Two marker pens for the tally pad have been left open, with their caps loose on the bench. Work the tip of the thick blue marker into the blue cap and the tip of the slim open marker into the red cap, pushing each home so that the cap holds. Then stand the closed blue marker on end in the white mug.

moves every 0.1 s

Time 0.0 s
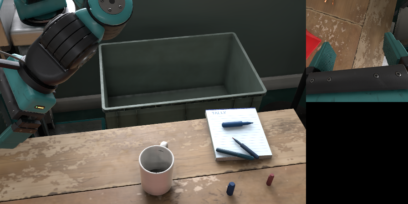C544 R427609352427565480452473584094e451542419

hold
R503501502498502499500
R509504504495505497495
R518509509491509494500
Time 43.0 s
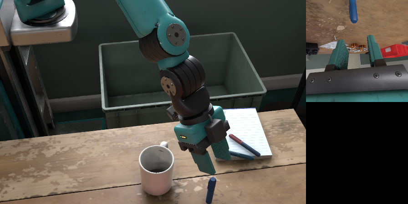C544 R527651357536585461573500568032e469555419

R503520496
R504525495
R505527495
R505523495
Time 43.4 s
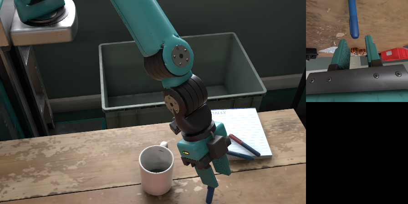C544 R529661355536585461573500568032e472563416

R504516496
R502509497
R501504499
hold
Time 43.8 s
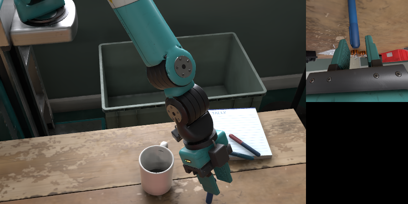C544 R529665354536585461573500568032e474567414

hold
R500499500500500500468
hold
hold
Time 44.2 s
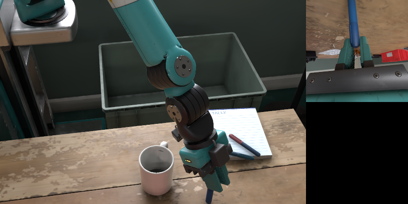C544 R530664354536585461573500568014e474567414

hold
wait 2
R500495500
R499489501
R497481502
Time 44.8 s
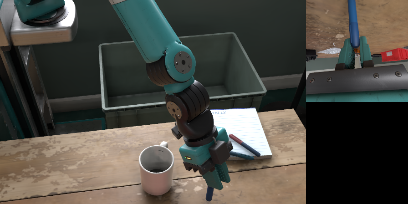C544 R529661354536585461573500568014e473566415

R493475503500501500500
R488467504
R482462507500502500500
R474462510500503500500
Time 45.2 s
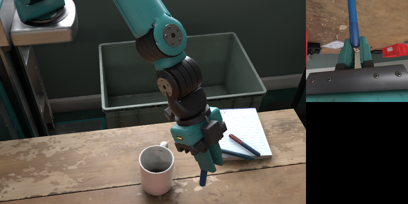C544 R523647357535585460574500567014e468555419

R467466513500504500500
R463474514501504500500
R461481515501504500500
R463489514500503500500
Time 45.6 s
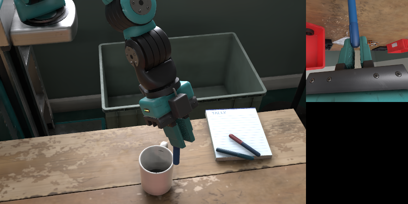C544 R508637362534585459578500562014e458540425

R470496513500503500500
R477500509
R485501506
R492502503500501501500
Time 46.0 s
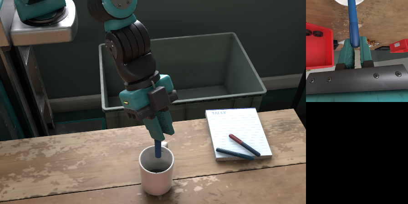C544 R499637366533585458579500561014e452536428

hold
hold
hold
R500504500
R500509500
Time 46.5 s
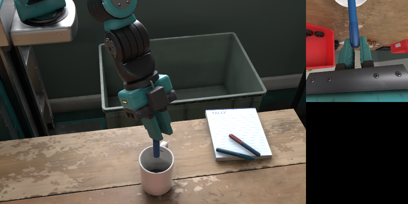C544 R499637366532585458580500560014e453536428

R500517499
R500524499
R500532500
R500536501
